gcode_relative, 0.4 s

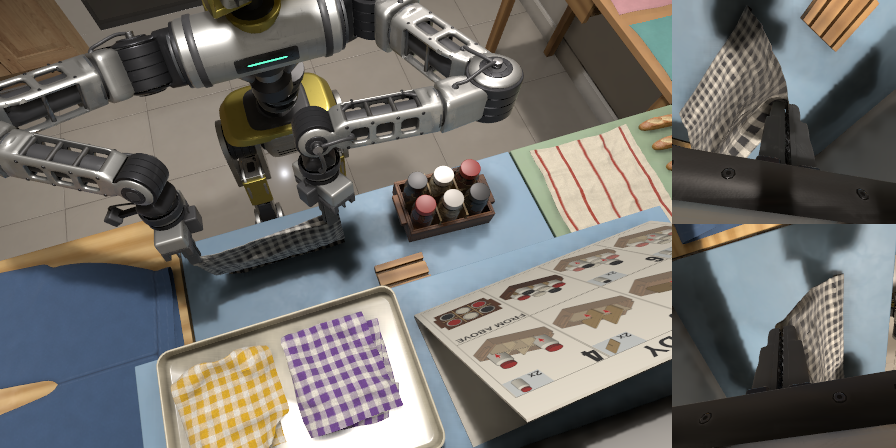R 377 -230 1087, 25 0 -97, -97 0 -25, 2. L 378 33 1089, 26 0 -97, 87 43 23, 2. Base. Camera 713 -22 1849, -38 7 -92, 28 96 -4

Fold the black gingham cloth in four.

T1 G91 G1 X12.5 Y0.2 Z-9.1 A0.0 B-0.7 C0.1 S0.1
T2 G91 G1 X13.1 Y-0.3 Z-9.0 A-0.1 B-0.5 C0.0 S2.3
